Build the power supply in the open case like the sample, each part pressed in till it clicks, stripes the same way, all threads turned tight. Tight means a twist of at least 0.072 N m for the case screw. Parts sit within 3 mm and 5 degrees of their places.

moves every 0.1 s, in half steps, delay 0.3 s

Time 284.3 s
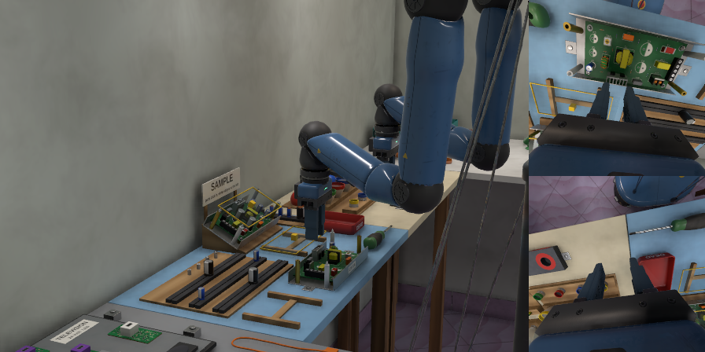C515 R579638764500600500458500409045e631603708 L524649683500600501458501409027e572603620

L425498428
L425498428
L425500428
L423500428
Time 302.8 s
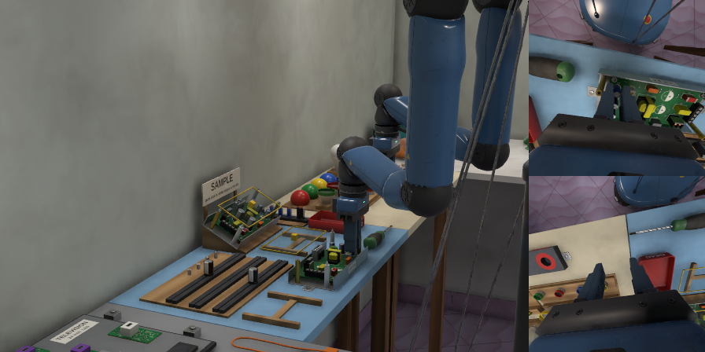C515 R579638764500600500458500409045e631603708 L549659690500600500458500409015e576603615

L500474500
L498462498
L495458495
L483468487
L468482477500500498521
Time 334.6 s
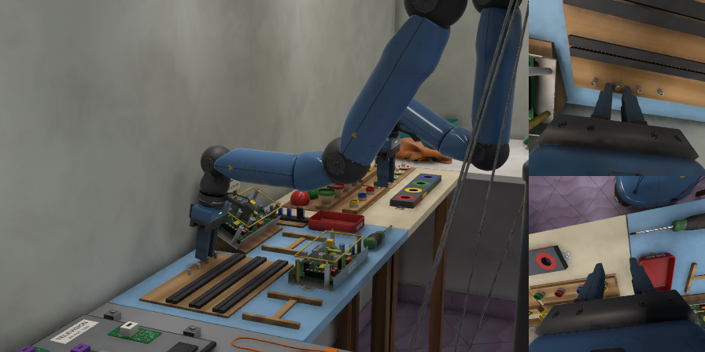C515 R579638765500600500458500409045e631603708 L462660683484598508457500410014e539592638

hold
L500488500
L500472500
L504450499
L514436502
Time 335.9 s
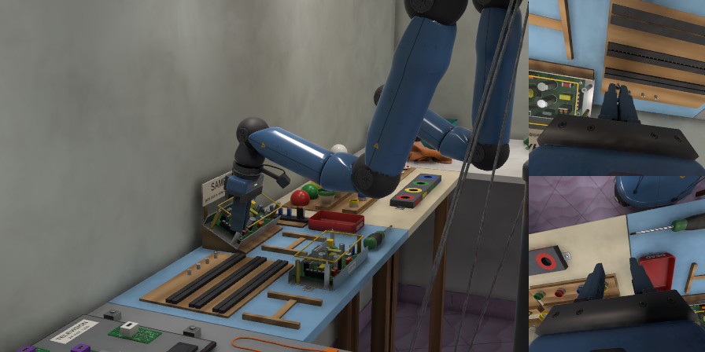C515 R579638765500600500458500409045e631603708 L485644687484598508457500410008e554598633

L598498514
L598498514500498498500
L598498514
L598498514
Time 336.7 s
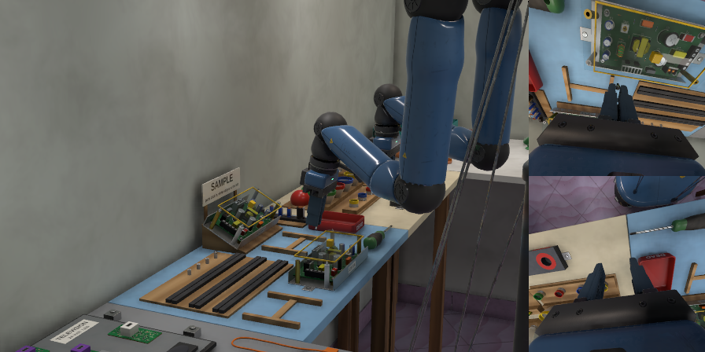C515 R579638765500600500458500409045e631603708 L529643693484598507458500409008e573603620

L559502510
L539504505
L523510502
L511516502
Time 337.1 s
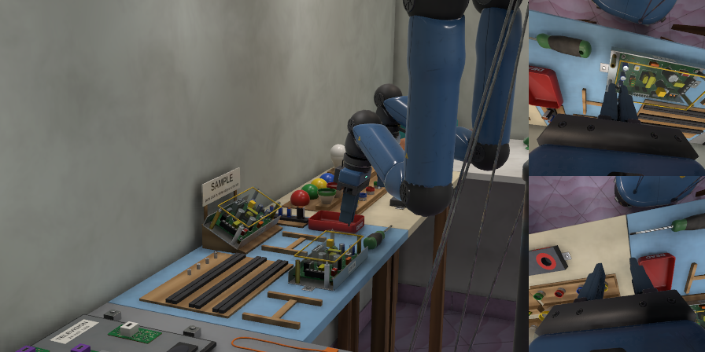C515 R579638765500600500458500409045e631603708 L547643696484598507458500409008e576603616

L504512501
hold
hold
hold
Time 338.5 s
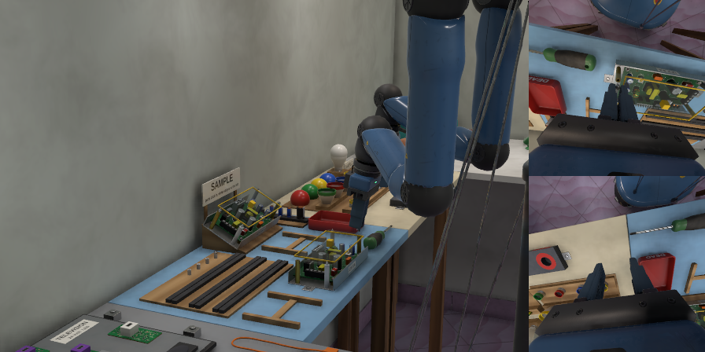C515 R579638765500600500458500409045e631603708 L552647696485599507457500409008e576603615

L500508500
hold
hold
hold
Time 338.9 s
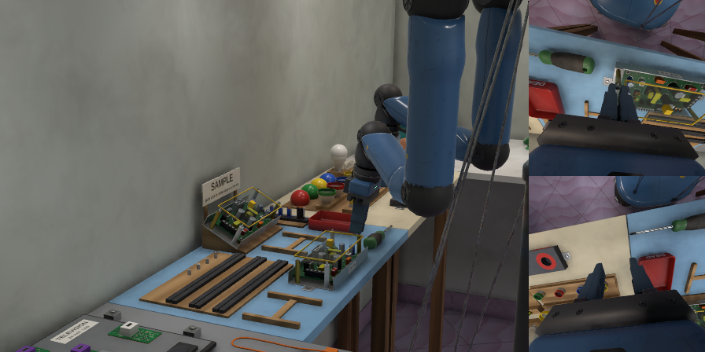C515 R579638764500600500458500409045e631603708 L552649696485599507457500409008e576603615

hold
L500500500500500502510
L500500500500500502508
hold
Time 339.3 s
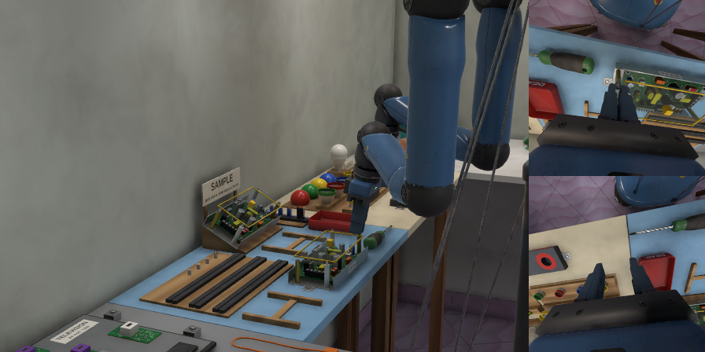C515 R579638764500600500458500409045e631603708 L552650696485599507457500409008e576603615

hold
hold
hold
hold
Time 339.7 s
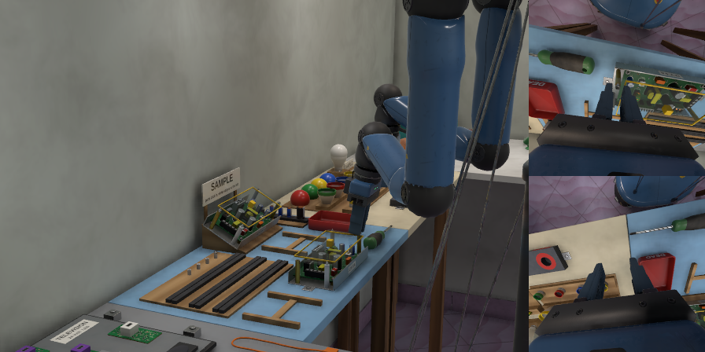C515 R579638765500600500458500409045e631603708 L552650696484598507457500409018e576603614

hold
L500488500
L500476500
L496468499
L491466497
L479476496
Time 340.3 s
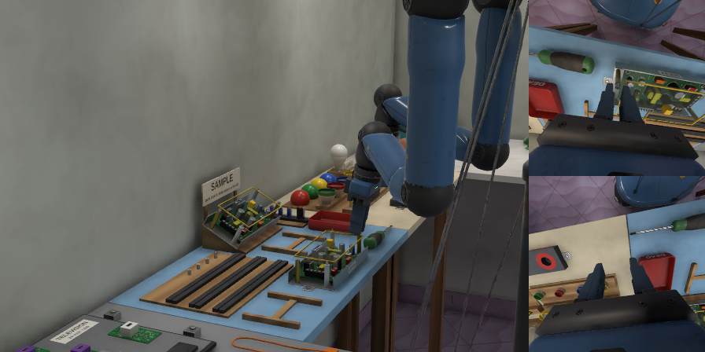C515 R579638765500600500458500409045e631603708 L552649696484598507457500409016e576603615

L462490492
L439498486
L422502483
L409502479
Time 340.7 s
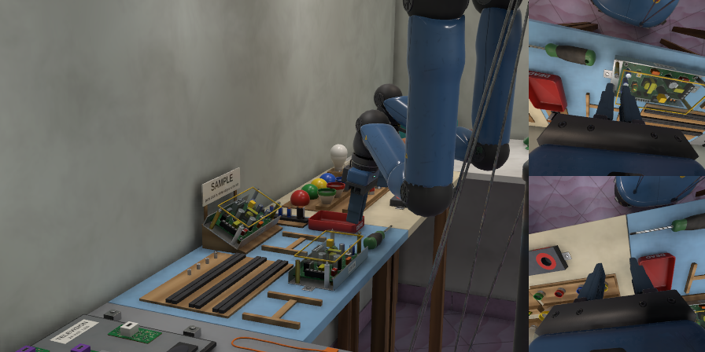C515 R579638765500600500458500409045e631603708 L549642696484598507457500410016e576603616

L403502478
L401502479
L401500479
L401500479
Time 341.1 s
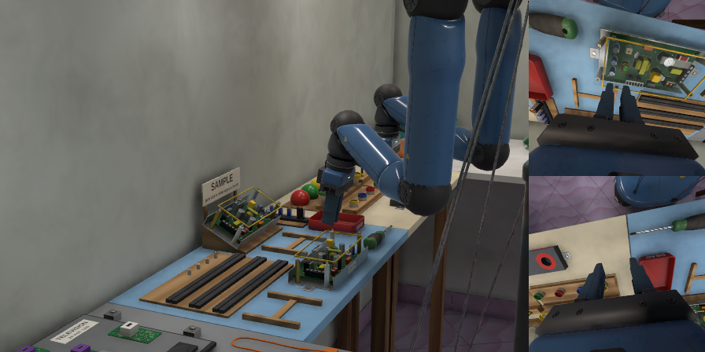C515 R579638765500600500458500409045e631603708 L533642692485599507457500409016e575603617

L401502479
L400502483
L399502489
L399506503
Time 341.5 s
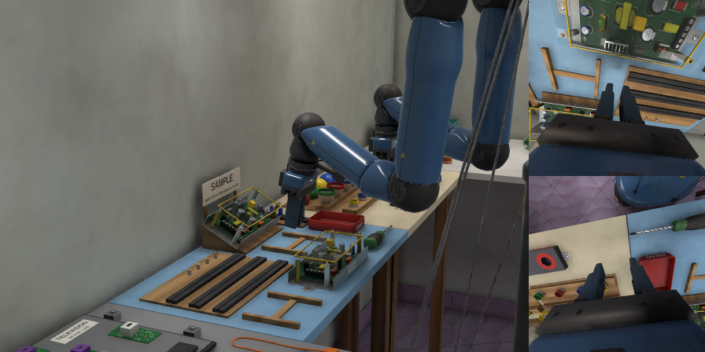C515 R579638765500600500458500409045e631603708 L511643687485599507457500410016e570602623

L401508517500500500504
L405510529
L411516536
L432534530500502502500
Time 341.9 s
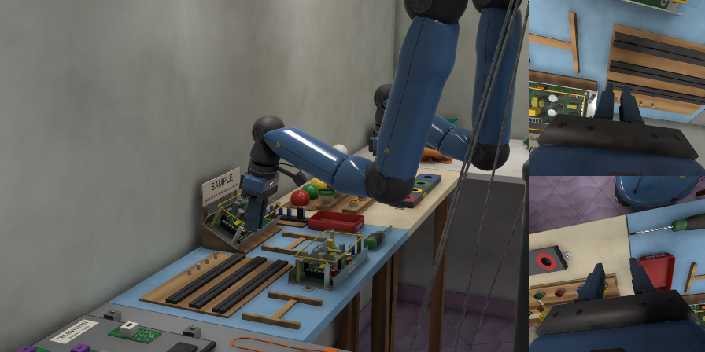C515 R579638764500600500458500409045e631603708 L488644685485599507457500410016e558600630

L457550522
L480546512
L494532503
L502516502
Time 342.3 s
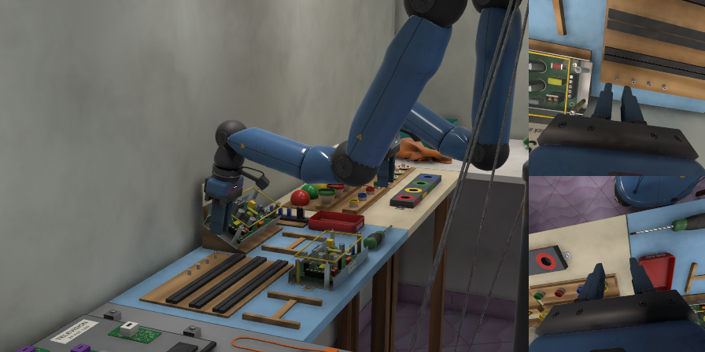C515 R579638765500600500458500409045e631603708 L469648691485599507457500410020e543593640

hold
hold
L500500500
hold
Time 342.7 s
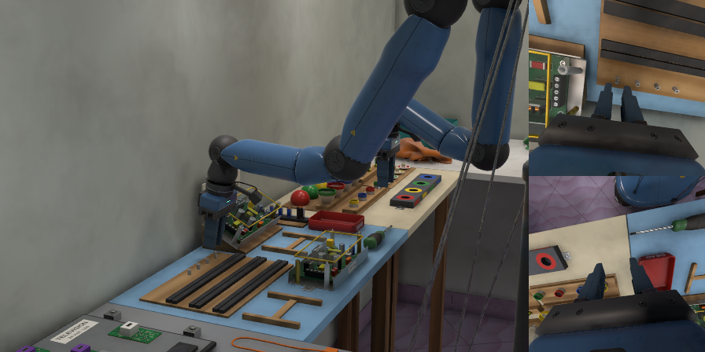C515 R579638764500600500458500409045e631603708 L466656692485599507457500410020e540591641

hold
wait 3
L500508500
L500516500
L500516500
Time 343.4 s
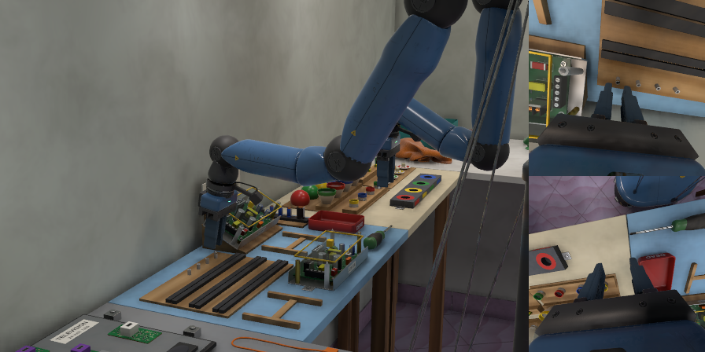C515 R579638765500600500458500409045e631603708 L467656692484598508457500410020e540592641

L500514500
L500508500
hold
L500500500
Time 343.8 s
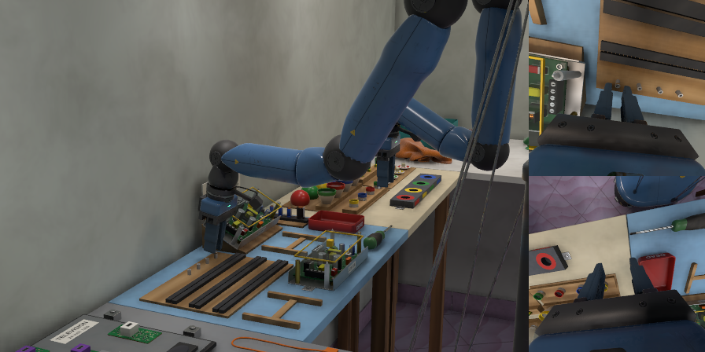C515 R579638765500600500458500409045e631603708 L466659692484598508457500410020e540591641

L500500500500500500480
hold
hold
hold
hold
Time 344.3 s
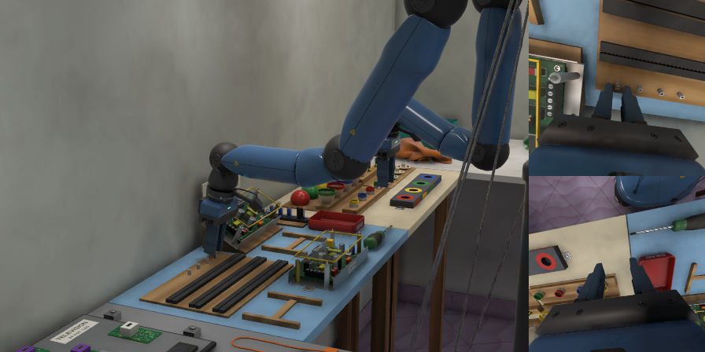C515 R579638765500600500458500409045e631603708 L466660692484598508457500410019e540591642

hold
L502488500
L502472498
L505448495
L512432490
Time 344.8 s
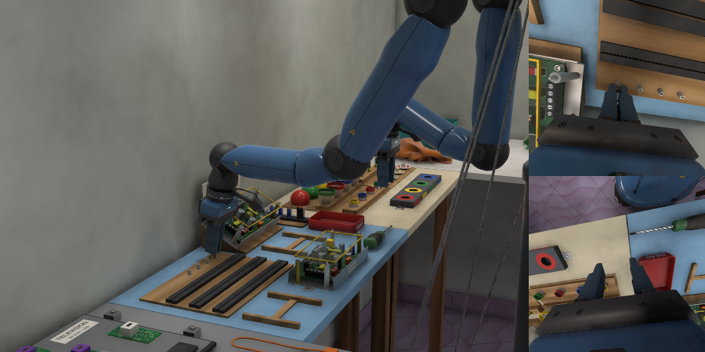C515 R579638765500600500458500409045e631603708 L466660692484598508457500410008e540591642

L538442471
L562464451
L575482438
L580492435
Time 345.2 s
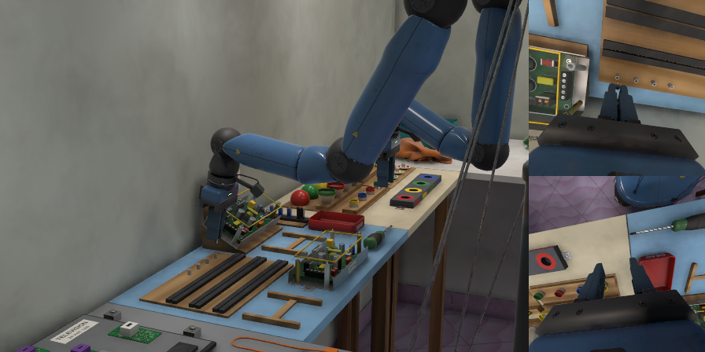C515 R579638765500600500458500409045e631603708 L468649691484598508457500410008e542593640

L582498435500498498500
L580498435
L580498435
L580498437
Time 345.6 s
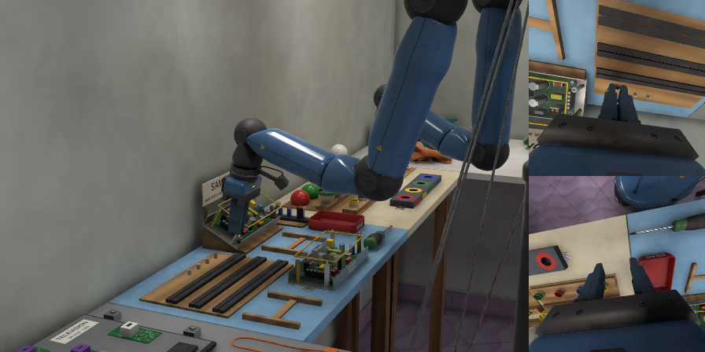C515 R579638765500600500458500409045e631603708 L483644679484598508457500410008e557600629

L573498443
L564498448
L548500459
L532502474
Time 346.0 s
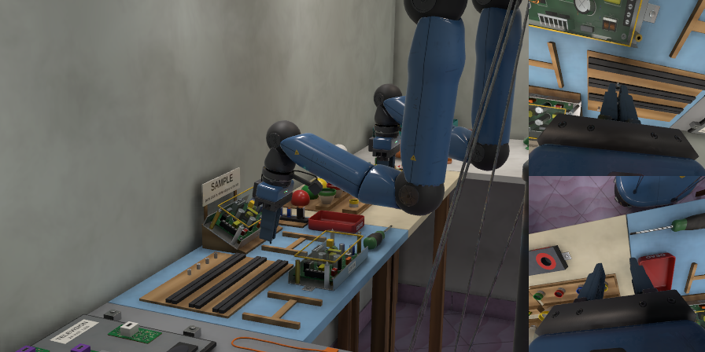C515 R579638765500600500458500409045e631603708 L501643665484598508457501410008e575603616

L518510487
L509516492
L505512495
hold
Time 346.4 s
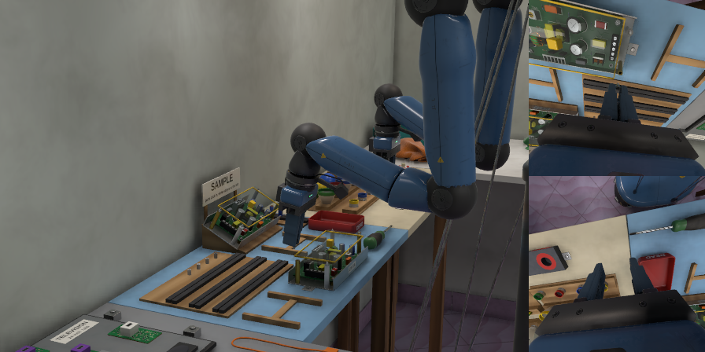C515 R579638764500600500458500409045e631603708 L512643656485598508458501409008e586602608

hold
hold
hold
hold
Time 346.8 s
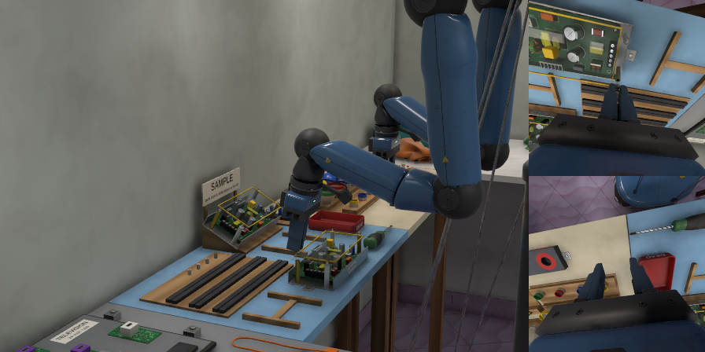C515 R579638765500600500458500409045e631603708 L514645655485599508457500409008e588602607

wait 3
L498508502
L498518502
L498518500
L500514500
L500510500
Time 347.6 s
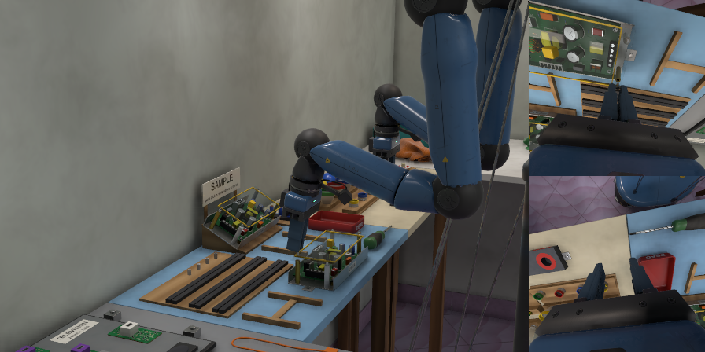C515 R579638765500600500458500409045e631603708 L514646655485599508457500409008e588602607

L500508500
hold
hold
hold
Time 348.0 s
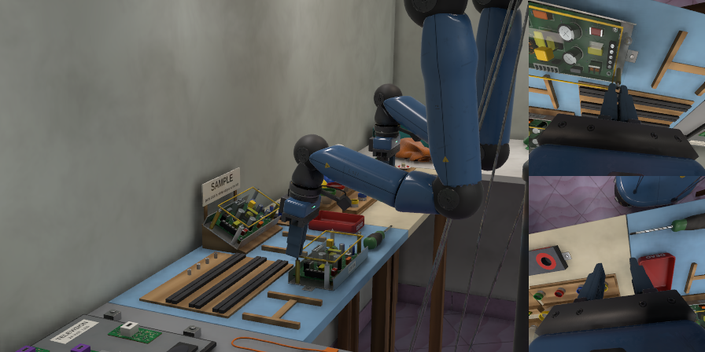C515 R579638765500600500458500409045e631603708 L513649655484598508457500409008e588602607

L502506500
L502502500
L502498500500500500500
L502496500
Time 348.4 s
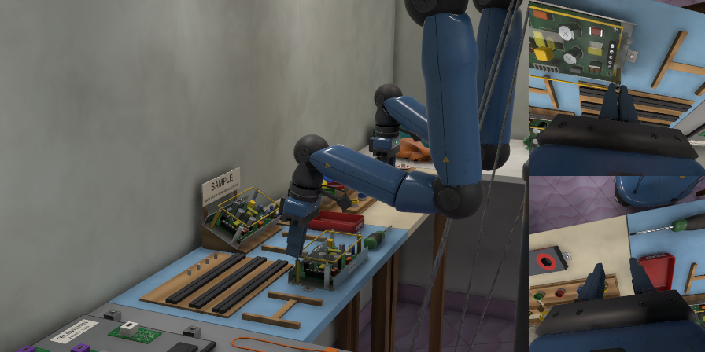C515 R579638764500600500458500409045e631603708 L513649655484598508457500409008e588602607

hold
hold
L500502498
L500506498
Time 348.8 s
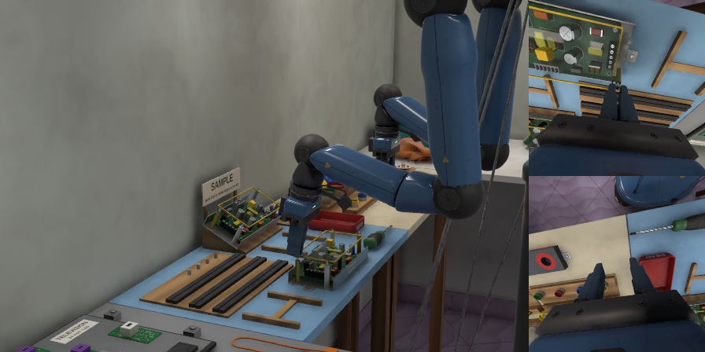C515 R579638765500600500458500409045e631603708 L513648655484598508457500409008e589602607

L500508500
L500506500
L500504500
hold
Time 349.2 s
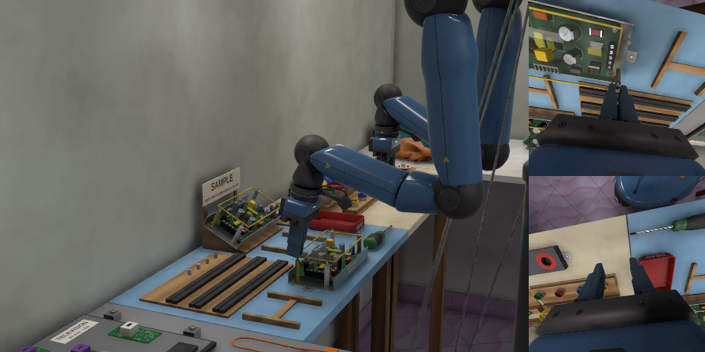C515 R579638765500600500458500409045e631603708 L513649655484598508458500409008e589602607

hold
L500502500
L500500500500500500510
L500500500500500500508
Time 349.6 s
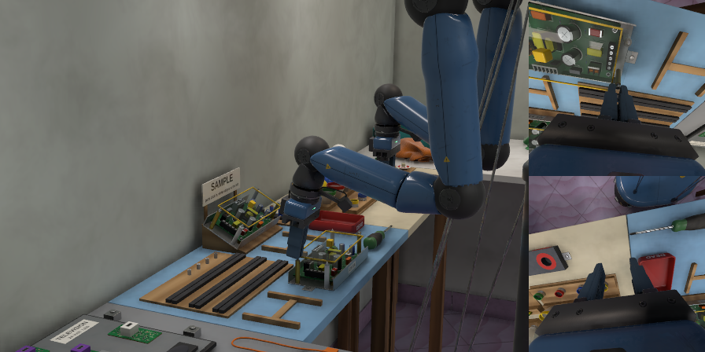C515 R579638765500600500458500409045e631603708 L513649655484598508458500409008e589602607

hold
hold
hold
hold
hold
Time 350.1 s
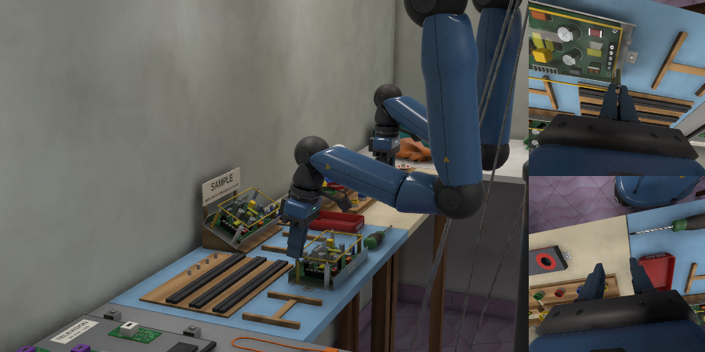C515 R579638765500600500458500409045e631603708 L513649655484598508458500409015e589602607

hold
R499500496500504500500 L500488500
R499502492500510500500 L500476500
R498504486500518500500 L501468504
R494504479500526500500 L497466509500500500540
R494506475500532500500 L494474521498500498540
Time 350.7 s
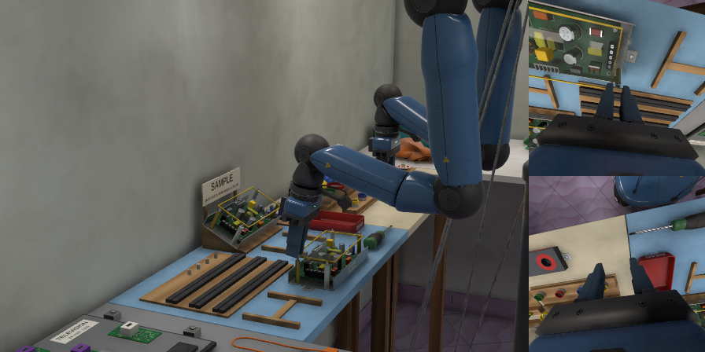C515 R579638764500600500456500410045e631603708 L513648655484598508458500409016e589602607

R495508472500534500500 L492486536497498496540
R493508471500534500500 L488492557497500492540
R493506471500534500500 L482492574497500492540
R493508473500534500500 L478490587497500492500
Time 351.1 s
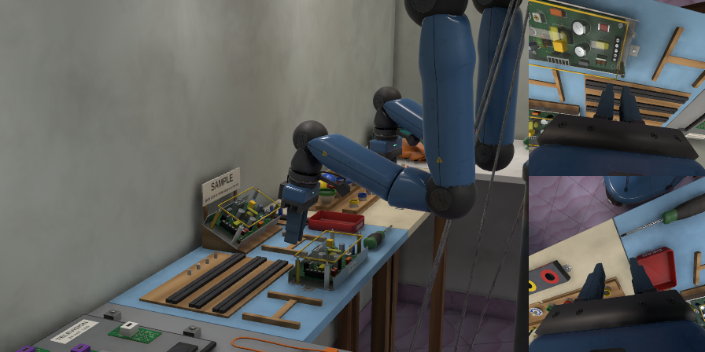C515 R578640759500600500438500422045e633603706 L513642659485599507458500409016e585602609

R493508473500536502500 L477488591496500490500
R493508473500536502500 L478488593496500490500
R495508470498534500500 L480488593496500490500
R493506471498534500500 L480488585496500490500
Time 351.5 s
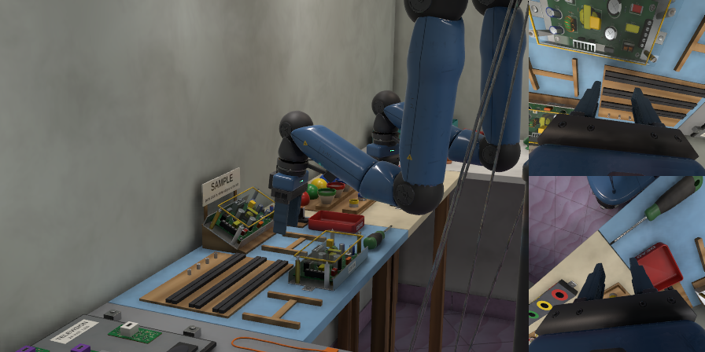C515 R576641753500600500419501441045e636603704 L508640676491600504458499409059e572603619

R493506473500534500500 L482490574499500492500
R493508473500534500500 L489492553499500496500
R495508470500536500500 L493494532500500498500
R495506470500536500500 L496498515
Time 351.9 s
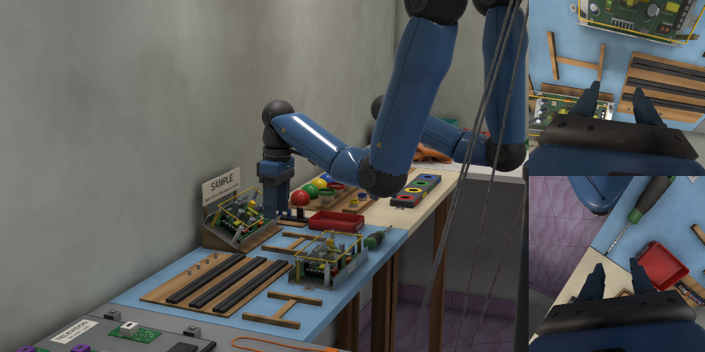C515 R575643746500600500406500465045e639602703 L504637695498600500458499409060e558599636

R493506471500534502500
R493506471500534502500
R495506470498534500500
R493508473498534500500
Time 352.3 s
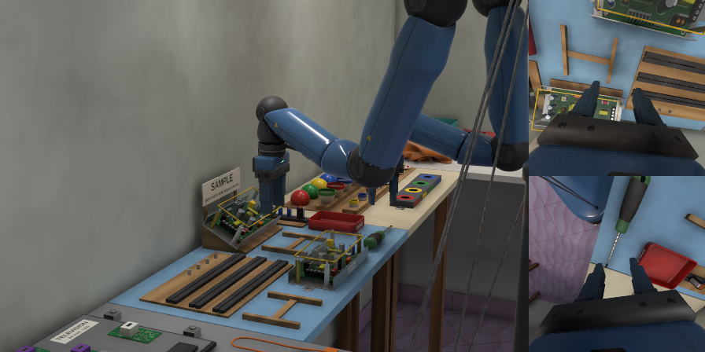C515 R573645740500600500400500491045e642602702 L502637702500600500458500409060e553596643

R493508473500536500500
R493506473500534500500
R494506477500530500500
R497506480500522500500
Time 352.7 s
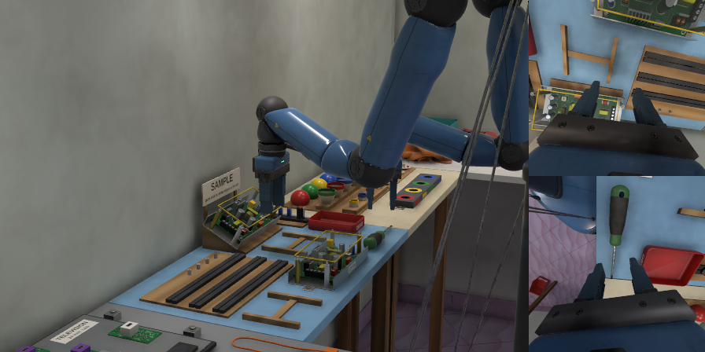C515 R572646734500600500402500518045e644602702 L502637702500600500458500409060e553596642

R498508486498516500500
R498516490498512500500
R499524494500508500500
R499526496
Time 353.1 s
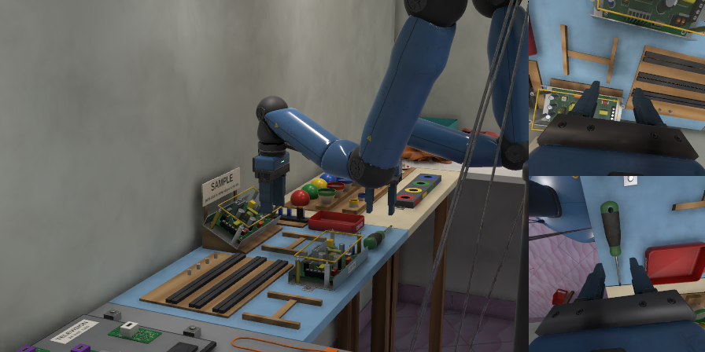C515 R571648729500600500407500537045e645601703 L502637702500600500458500409060e553596642

R500524498
R500514500
hold
hold
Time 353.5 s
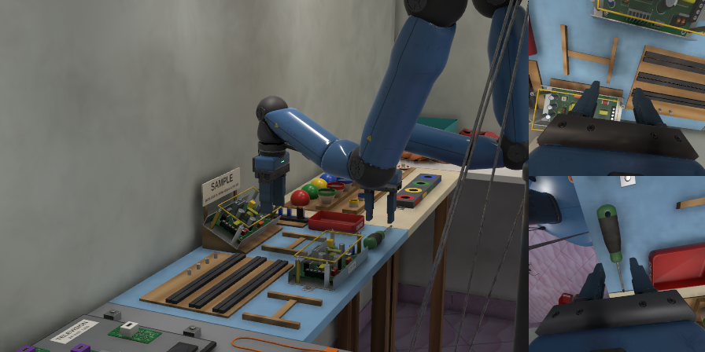C515 R570653728500600500409500542045e646601704 L502637702500600500458500409060e553596642

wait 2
R502508500
R502518500
R502532500500502500500
R502542502
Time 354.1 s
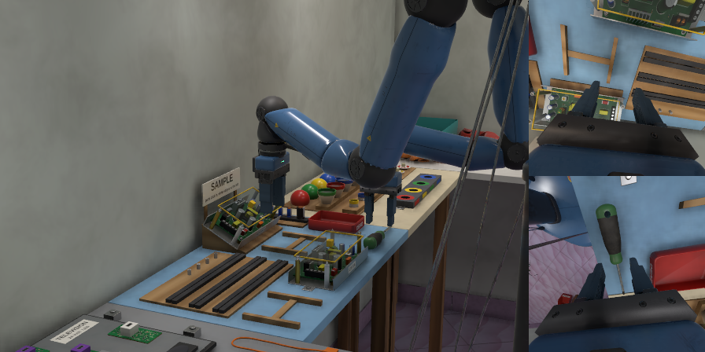C515 R570655728500600500409500542045e646601703 L502637702500600500458500409060e553596642

R502536502
R500522500
R500510500
hold
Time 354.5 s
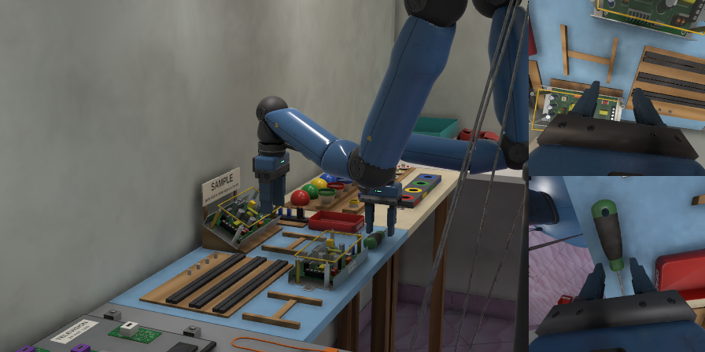C515 R571662728501600500410501543045e647601703 L502637702500600500458500409060e553596642

hold
R500500500500500502460
R500500500500500500460
R500498500500500500460
R500498500500500500460
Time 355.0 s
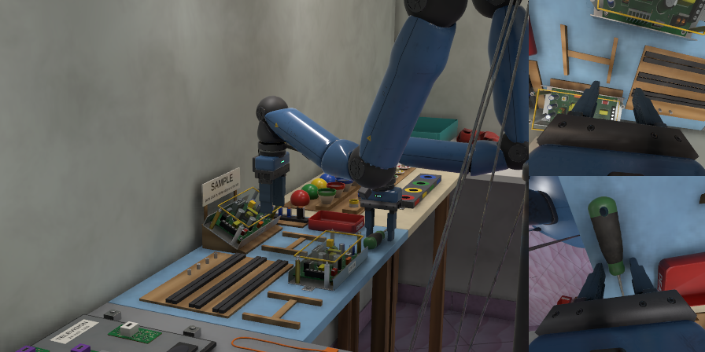C515 R571664728500600500410500543045e647601703 L502637702500600500458500409060e553596642

R500500498500500500472
hold
R500500500
hold
